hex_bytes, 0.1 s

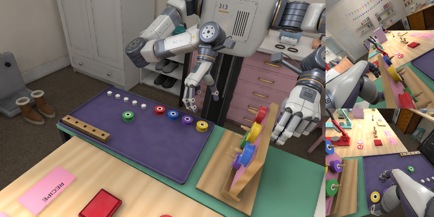R 165 413 586, 38 89 -26, -86 24 -45, 76, tips 15 1 125, 24 92 126, 6 92 126, -10 40 66, -21 39 59. L 317 373 401, -26 95 -18, 45 29 85, 46, tips 15 -16 124, 23 -78 125, 7 -77 125, -10 -40 66, -21 -39 59. Base. Camera 535, 3 60 80, 100 -6 0

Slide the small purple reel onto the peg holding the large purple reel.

7A483B80478273D80F367800800800800800800800800800800800800800800800800800800800800800852800800800800800800800800800800800800800800800800800800
